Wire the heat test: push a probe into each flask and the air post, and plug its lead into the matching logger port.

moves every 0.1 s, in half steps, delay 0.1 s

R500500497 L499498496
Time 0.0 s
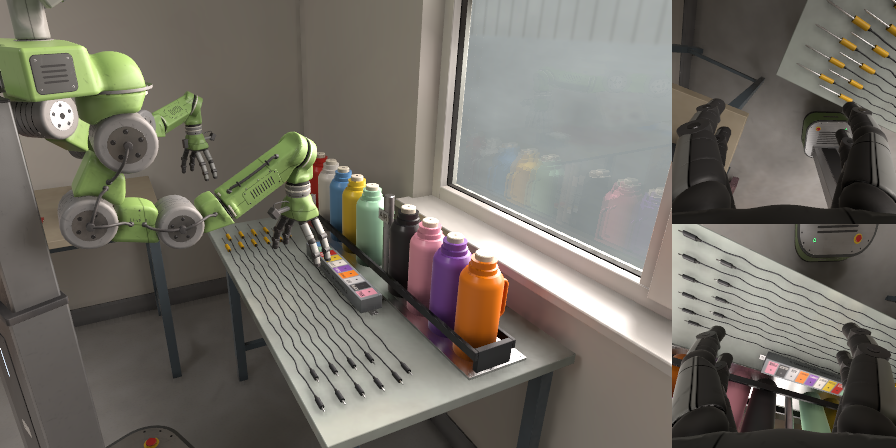C522 R474628530500600500425500566126t518426647i518574647m482574647r482426647e412593494 L367629697500600500575500434126t518574647i518426647m482426647r482574647e344568624

hold
hold
R499498499
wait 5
R500500494 L497500497501500501500t500499500i500501500m500501500r500499500
R504506487494496497500t500506500i500494500m500494500r500506500 L494512497506498506500t500494500i500506500m500506500r500494500
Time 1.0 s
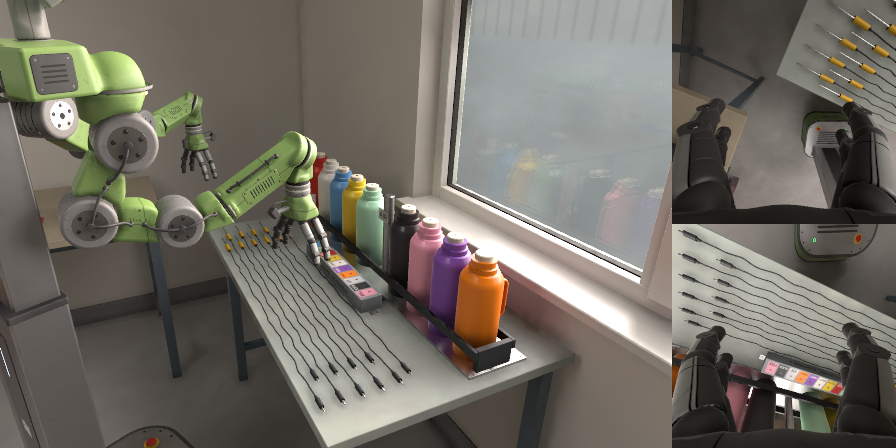C522 R474628530500600500425500566126t518426647i518574647m482574647r482426647e412593494 L367629697500600500575500434126t518574647i518426647m482426647r482574647e344568624

R513514479487490493500t500512500i500489500m500489500r500511500 L487528496512494513500t500488500i500512500m500512500r500488500
R526522467478484485500t500511500i500489500m500489500r500511500 L477546497522492523500t500489500i500512500m500512500r500488500
R538528455471478478500t500509499i500489499m500489499r500510499 L468558495531490532500t500491500i500511500m500511500r500489500
R550528449462470472500t500506500i500489500m500489500r500511500 L459560492540488536500t500494500i500511500m500511500r500489500
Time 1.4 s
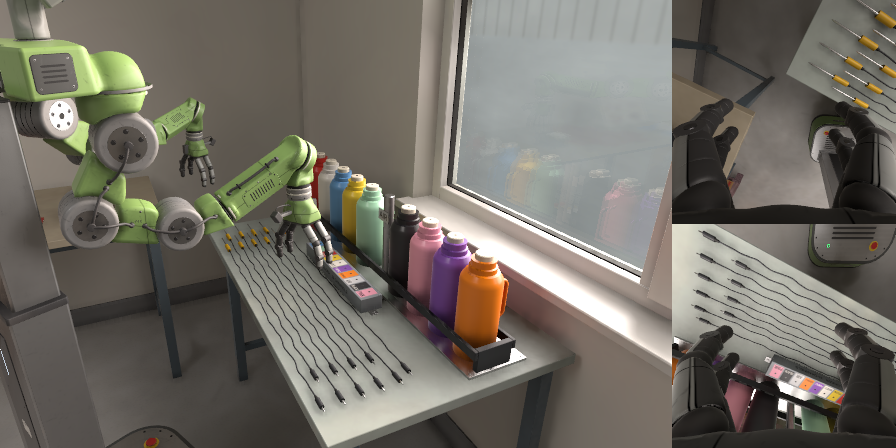C522 R477631526506599491421510560111t518437647i518564647m482564647r482436647e411595494 L364635698490599508577513437110t518563647i518437647m482437647r482563647e345576619

R562526449458466468500t500505500i500489500m500489500r500511500 L454552489550488541500t500495500i500511500m500511500r500489500
R566518459458462465500t500506500i500488500m500488500r500512500 L452534485557494539500t500495500i500511500m500511500r500489500
R568510470460460464500t500507500i500489498m500489498r500511498 L455514485560502536500t500493500i500511500m500511500r500489500
R568504484461458465500t500508500i500489494m500489494r500511494 L462492487560510534500t500492500i500511500m500511500r500489500
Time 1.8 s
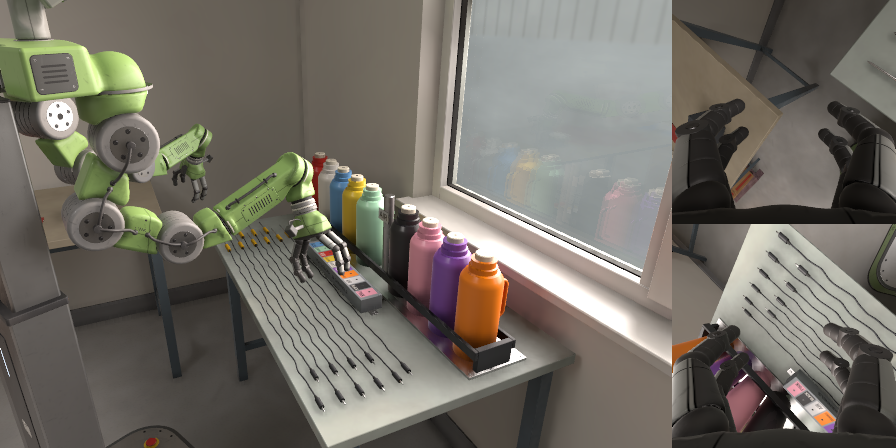C522 R491636516532589468415542532090t518444647i518551647m482551647r482449647e409604494 L354646697463584539572553455090t518556647i518450647m482450647r482550647e345597602

R567500497462456464500t500508500i500488487m500488487r500512488 L470478490560520531500t500491500i500512500m500512500r500488500
R561496514464454463500t500508498i500488486m500488486r500513486 L483472491556530529500t500491500i500512500m500512500r500488500
R555496525467452463500t500509495i500489490m500489490r500511490 L496474493550540529500t500491500i500512500m500512500r500488500
R547496538468450464500t500509491i500489495m500489495r500511495 L513480496542548529500t500492500i500512500m500512500r500488500
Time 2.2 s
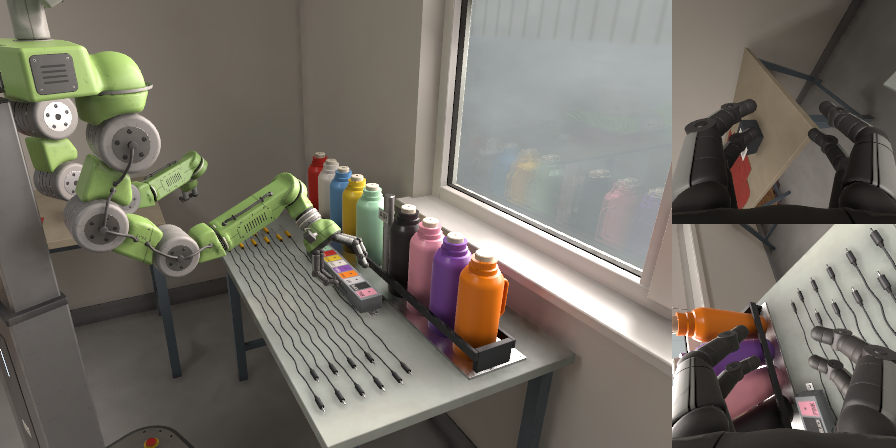C522 R506636515564567461425566491064t518454646i518534635m482534635r482465636e406611493 L347641696455550574552582476066t518545647i518463647m482463647r482537647e338613582

R537498547468450464500t500510487i500490498m500490498r500510498 L528490495536554529500t500490500i500513500m500513500r500487500
R526504553470450466500t500511488i500489499m500489499 L543500492529558527500t500488500i500512500m500512500r500488500
R515512555468448467500t500509493i500495500m500495500r500506500 L555506485524562527500t500488500i500506500m500506500r500494500
R501524547465450467500t500508497i500496500m500496500r500505500 L568510479521564524500t500487500i500504500m500504500r500496500
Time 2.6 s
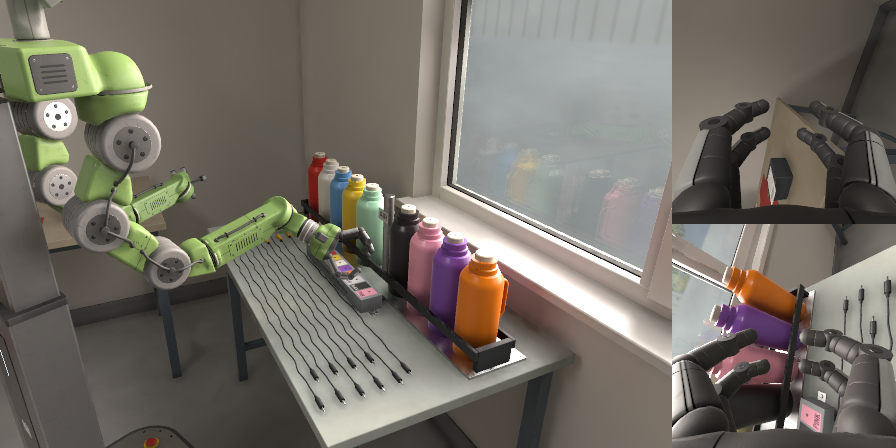C522 R515635525589540476454574452039t518468633i518522630m482522630r482477631e401616490 L354638695481521596525595484040t518533647i518477647m482477647r482523647e330621567

R490536532464454468500t500507500i500498500m500498500 L578512472518566522500t500496499i500507498m500507498r500493498
R484544504457460470500t500506500 L590508466515568519500t500485494i500524490m500524490r500476490
R485544481451466469500t500505500 L601500464512568516500t500496500i500501500m500501500r500499500
R495526480448466472500t500505500 L608492460507568513500t500492498i500508497m500508497r500492497
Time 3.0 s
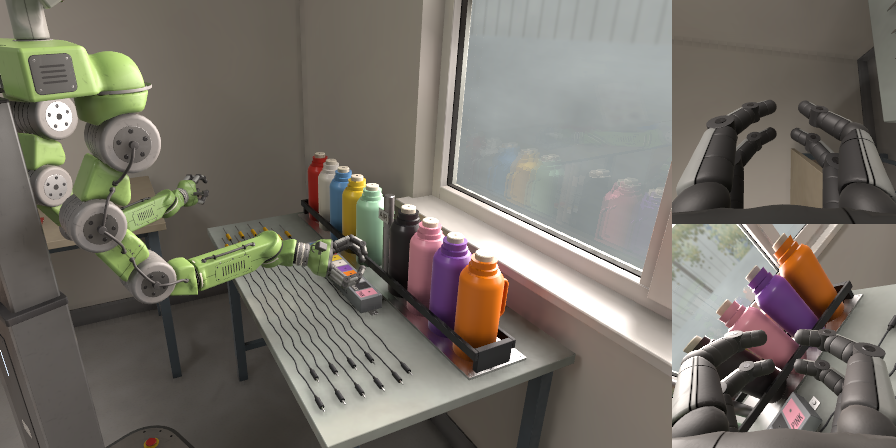C522 R515641532599514500491562422025t518477631i518518630m482518630r482482631e394621484 L372640690525509596503600490018t518521645i518488645m482488645r482512645e325623560

R510506493448464478500t500502499i500497499m500497499r500503499 L611486457501568510500t500502503i500488505m500489504r500511504
R519494517451460486500t500504497i500491496m500491496r500508496 L613486455490566513500
R525488540452456493500t500501500i500499500m500499500r500501500 L607490455480564517500i500491503r500509503
R520486550453452498500t500501501i500503501m500503501r500498501 L589502454468558522500
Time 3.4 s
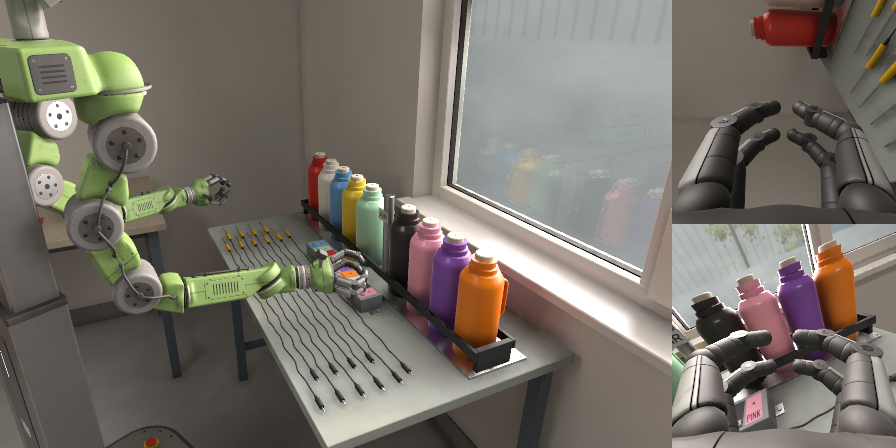C522 R517644532597502524522528407018t518481630i518515629m482515629r482485630e389625482 L397638680566512574490599493015t518517646i518486646m482486645r482514645e327610566

R513488551456450501500 L563514453460548530500e524432557
R503488547456450501500i500503501m500503501r500497501e518498507 L529528458454536539500e522448548
R496492540455450502500 L496544465451524547500e520466547
R491498528453450501500 L465554472452512551500e518482541
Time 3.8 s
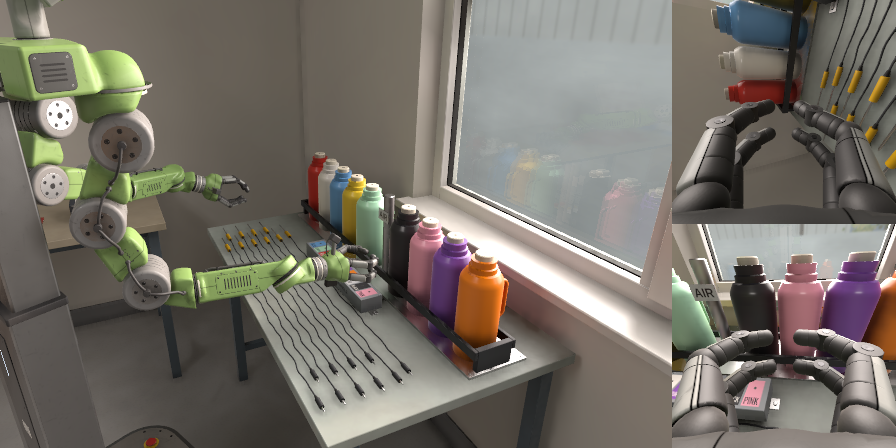C522 R519642544583515554554497416019t518482631i518518630m482518630r482483630e395624485 L412642670581543540465590474020t518518647i518482647m482482646r482518647e332596576

R487500521455450499500 L441554479452502554500e516486540
R483508511453450498500 L420552486457494559500e513486540
R483510503453452498500 L404542493462488559500e513486540
R483514494452454499500 L391530497468482562500e512490536
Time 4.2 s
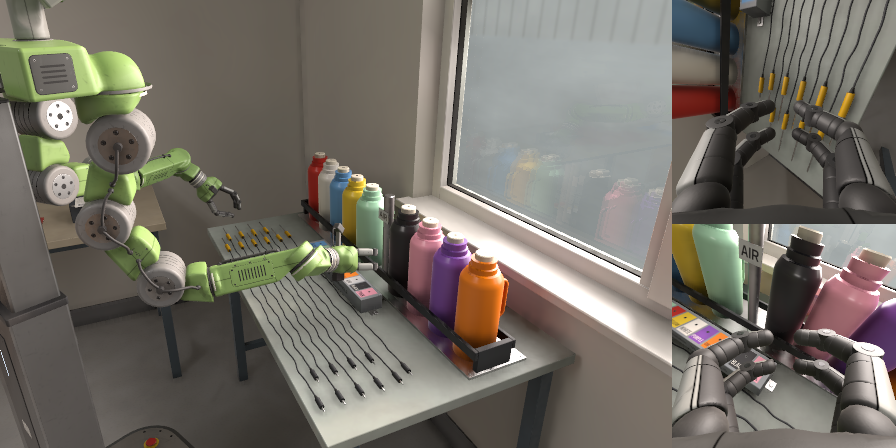C522 R516644549561536571580472446019t518482631i518518630m482518630r482482631e403623487 L400655664558580516435557450020t518518647i518482647m482482646r482518647e335593584

R485520484450454501500 L385520502473478562500e512492536
R489526474449454499500 L392508507481476555500e512490533
R493532470449454499500 L407498507486480546500e509488530
R499538467448458503500 L431492506491484534500e508494523
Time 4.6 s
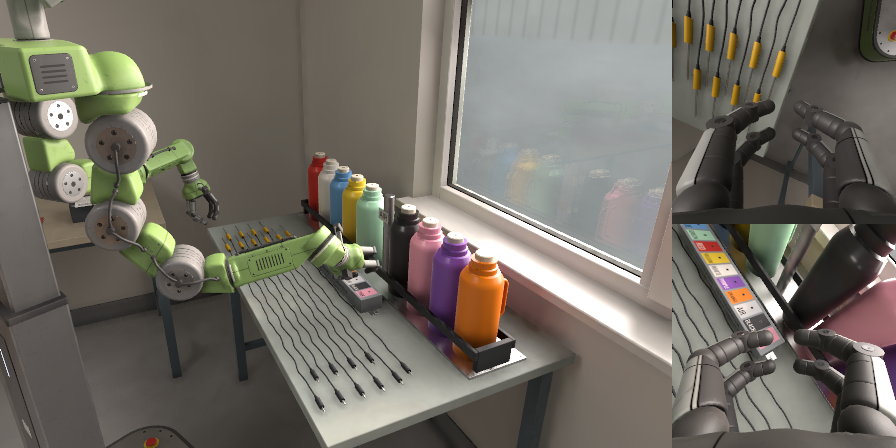C522 R513650545537562569590458489019t518482631i518518630m482518630r482482631e414620488 L376661664519598504429516432020t518518647i518482647m482482646r482518647e336592590

R506538463446460505500 L455490505495490524500e507498516
R511536462446460505500 L476494501498494513500e506500509
R513534465448460506500
R516528468446460508500
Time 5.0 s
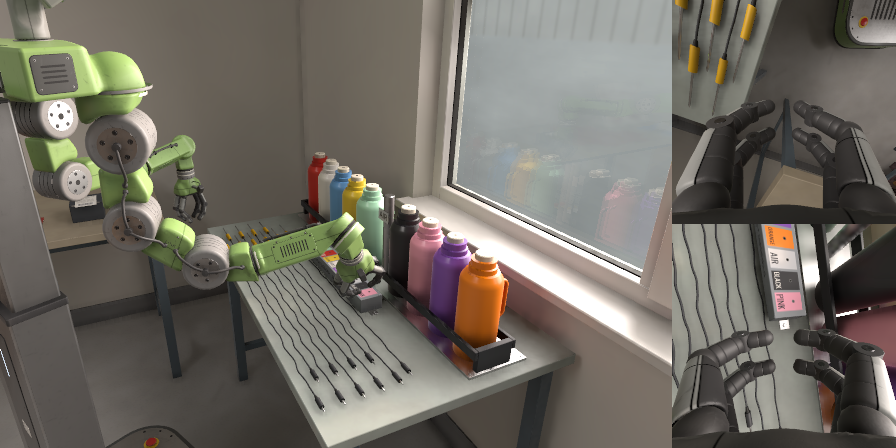C522 R513659537517586549587464532019t518482631i518518630m482518630r482482631e427615491 L365660664501600500433500425020t518518647i518482647m482482646r482518647e337591592

R519520471446462508500
R517508475450468506500
R512500480460472505500
R507496487472480505500
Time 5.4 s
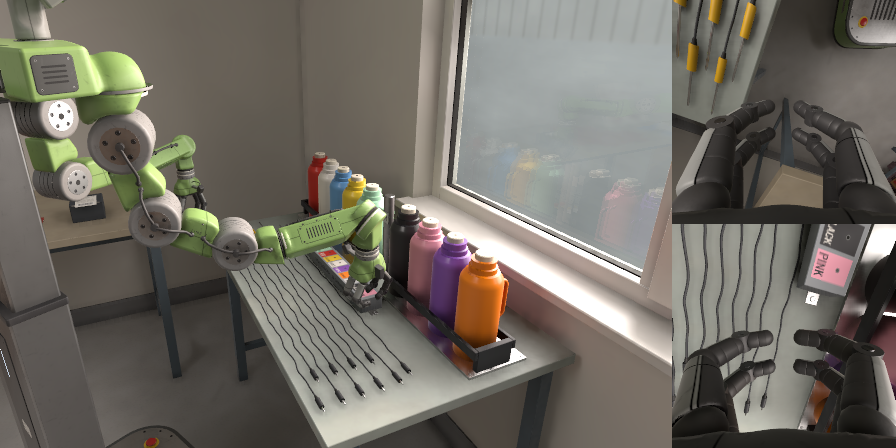C522 R517665530503599515575487565019t518482631i518518630m482518630r482482631e441607498 L365660664500600500434500425020t518518647i518482647m482482646r482518647e337591592

R504494493480486502500
hold
R497498497497498500500
R497500497
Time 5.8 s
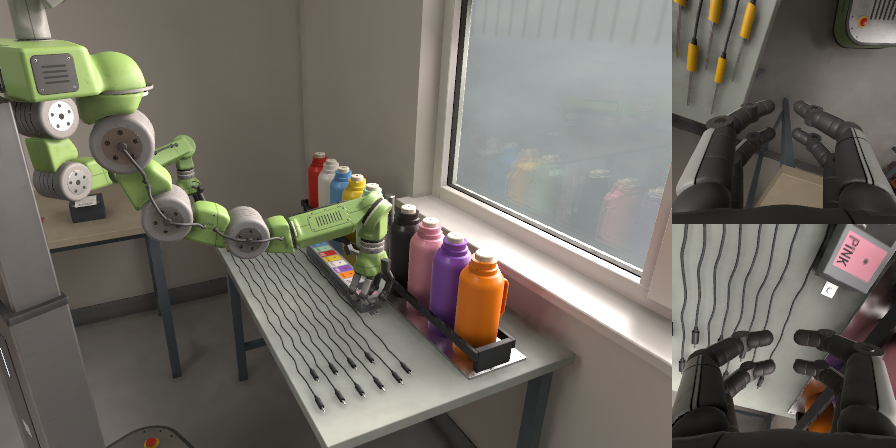C522 R519664528500600500567500574019t518482631i518518630m482518630r482482631e445603502 L365660664500600500434500425020t518518647i518482647m482482646r482518647e337591592

R499498499
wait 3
R496498499 L496498499
hold
hold
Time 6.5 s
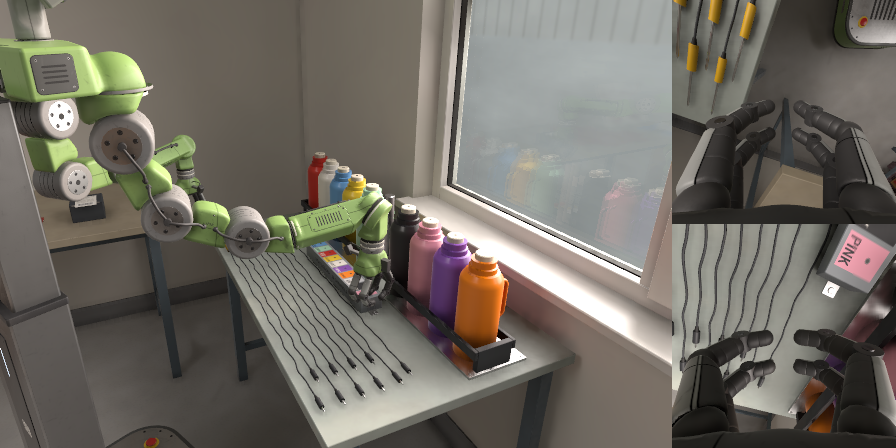C522 R519664528500600500567500574019t518482631i518518630m482518630r482482631e445603502 L365660664500600500434500425020t518518647i518482647m482482646r482518647e337591592

hold
B503501496
B510504486
B521509471
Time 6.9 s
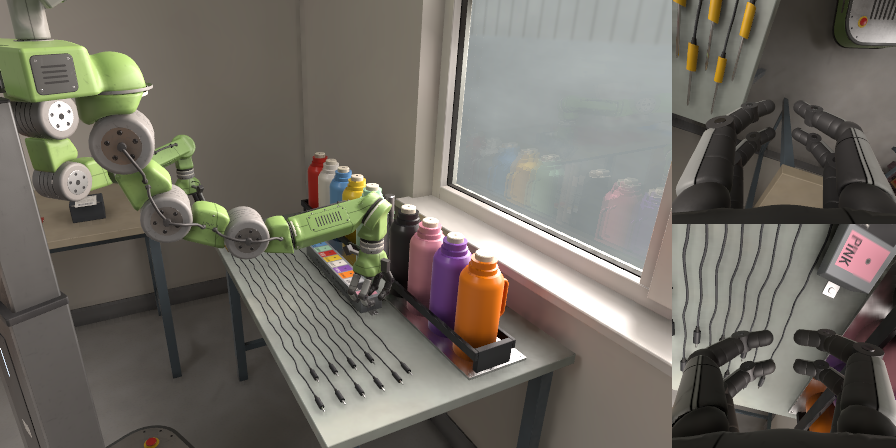C522 R519664527500600500567500574019t518482631i518518630m482518630r482482631e445603502 L366660664500600500433500425020t518518647i518482647m482482646r482518647e337591593

L503502503499500501500 B532513457
B541516446
B546518439
B549519435
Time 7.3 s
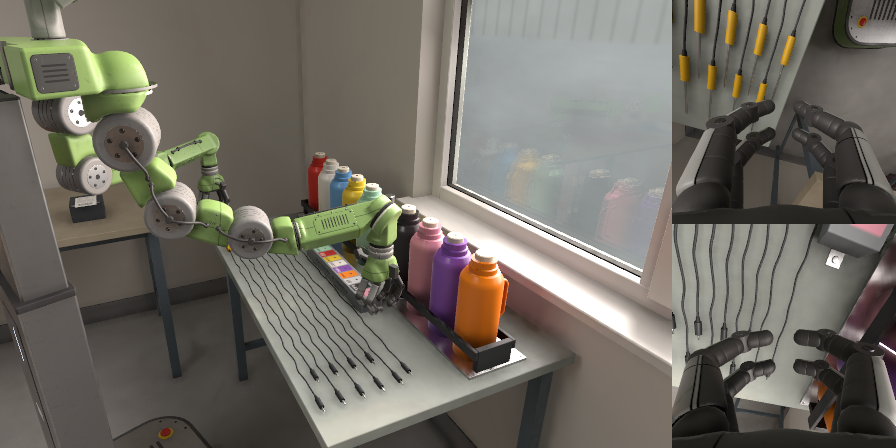C522 R525664519500600500575500566019t518482631i518518630m482518630r482482631e450603503 L389659673500600500425500434020t518518647i518482647m482482646r482518647e353591606

B549519435
B545517438
B539515446
B531512458
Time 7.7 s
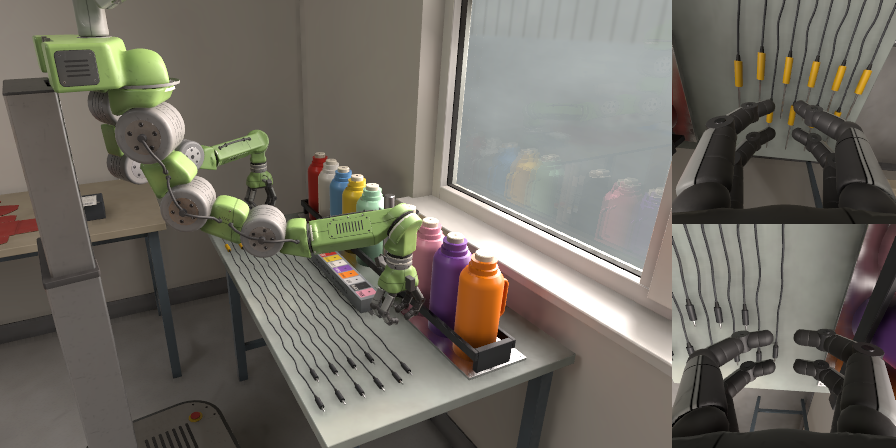C522 R534664505500600500587500550019t518482631i518518630m482518630r482482631e456603503 L431660683500600499414499450020t518518647i518482647m482482646r482518647e381591623

R496496496 B521508472
B509504487
hold
hold
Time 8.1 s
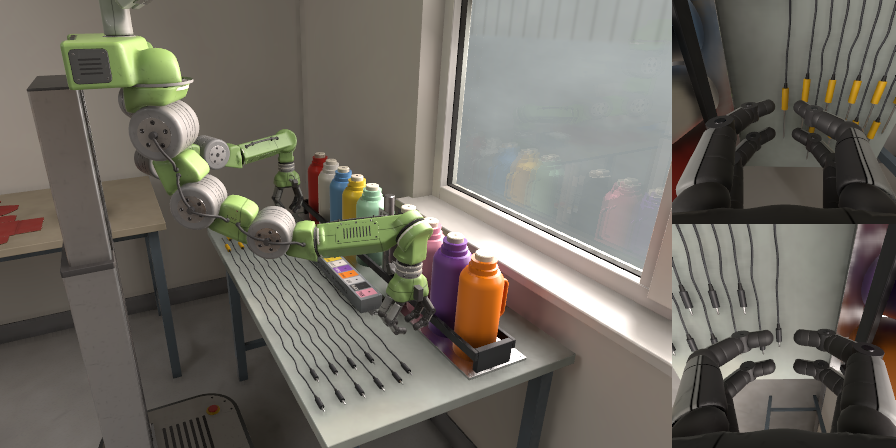C522 R537664498500600500591501542019t518482631i518518630m482518630r482482631e459604503 L451660684499600499409499458020t518518647i518482647m482482646r482518647e396591628

hold
hold
hold
hold
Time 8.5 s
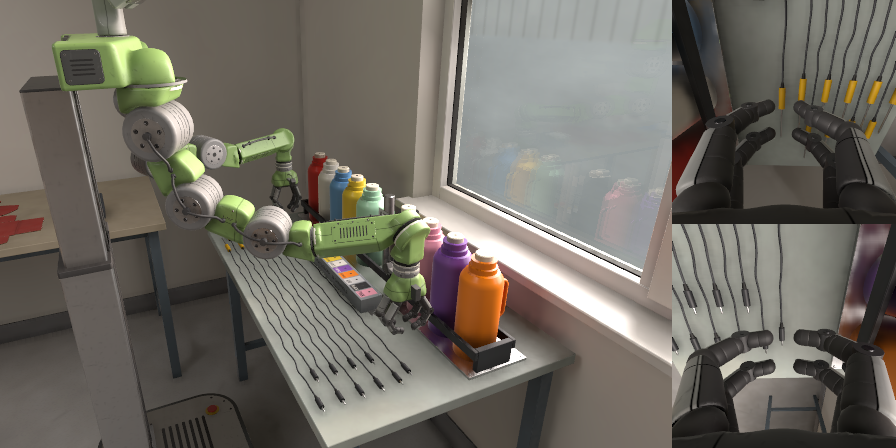C522 R536664497500600500591500542019t518482631i518518630m482518630r482482631e459603503 L449659683500600500409500457020t518518647i518482647m482482646r482518647e396591628

L497500500
hold
hold
hold
